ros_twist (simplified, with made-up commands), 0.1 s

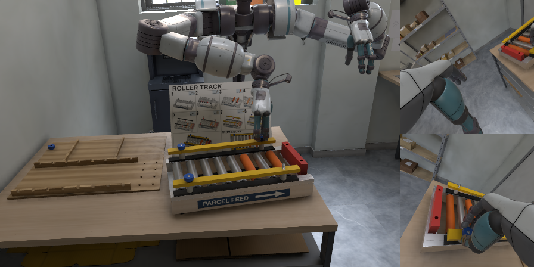R 702 -23 984, 5 1 -100, 94 -34 4, 17, tips 21 40 152, 34 74 153, 8 80 155. L 525 379 1179, 0 0 -100, -100 0 0, 119, tips 21 14 152, 30 -130 154, 6 -130 154. Base. Camera 1812 -272 1512, -91 1 -42, 4 100 -5

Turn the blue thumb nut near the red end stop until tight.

right_twist: {linear: {x: 0.000, y: 0.000, z: 0.000}, angular: {x: 0.06, y: -0.03, z: -0.28}}
right_gripper: {position: 0.000}
right_thumb: {thumb_x: 0.000, thumb_y: 0.000, thumb_z: 0.000}
right_index: {index_x: 0.000, index_y: 0.000, index_z: 0.000}
right_middle: {middle_x: 0.000, middle_y: 0.000, middle_z: 0.000}
left_twist: {linear: {x: 0.000, y: 0.000, z: 0.000}, angular: {x: 0.00, y: 0.00, z: 0.00}}
left_gripper: {position: 0.119}
left_thumb: {thumb_x: 0.000, thumb_y: 0.000, thumb_z: 0.000}
left_index: {index_x: 0.000, index_y: 0.000, index_z: 0.000}
left_middle: {middle_x: 0.000, middle_y: 0.000, middle_z: 0.000}
cmd_vel: {linear: {x: 0.002, y: 0.002}, angular: {z: 0.01}}
